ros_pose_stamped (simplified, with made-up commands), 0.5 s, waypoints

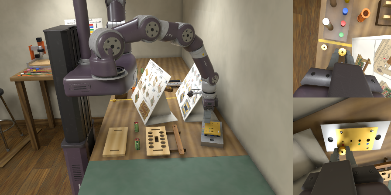R 494 34 925, 1 1 -100, -14 -99 -1, 24. L 48 454 941, 0 31 -95, 100 -1 0, 24. Base. Camera 188 -994 1488, 0 92 -39, 100 -2 -3
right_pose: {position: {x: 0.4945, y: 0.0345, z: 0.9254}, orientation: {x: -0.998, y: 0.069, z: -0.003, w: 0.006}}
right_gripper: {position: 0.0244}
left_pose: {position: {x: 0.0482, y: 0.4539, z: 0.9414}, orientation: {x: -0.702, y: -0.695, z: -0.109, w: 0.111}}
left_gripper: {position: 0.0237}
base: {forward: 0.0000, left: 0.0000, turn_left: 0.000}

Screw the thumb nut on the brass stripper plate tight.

right_pose: {position: {x: 0.4942, y: 0.0339, z: 0.9256}, orientation: {x: -0.933, y: 0.360, z: 0.000, w: 0.004}}
right_gripper: {position: 0.0394}
left_pose: {position: {x: 0.0482, y: 0.4537, z: 0.9416}, orientation: {x: -0.702, y: -0.695, z: -0.109, w: 0.111}}
left_gripper: {position: 0.0129}
base: {forward: 0.0001, left: -0.0001, turn_left: 0.000}
